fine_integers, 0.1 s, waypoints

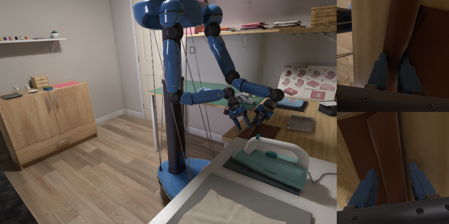R 447 -34 844, 50 1 -87, -87 -1 -50, 54. L 474 77 830, -44 -1 -90, 90 0 -44, 22. Base. Camera 831 -1129 1380, -63 69 -36, 76 65 -6
44671,-3353,84406,-19330,19187,-5108,5422,47386,7725,82972,-19676,-19786,4709,2241,0,0,0

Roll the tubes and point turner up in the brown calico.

44698,-3358,84378,-19374,19228,-5055,5422,47405,7723,82947,-19689,-19799,4631,2234,31,24,-3
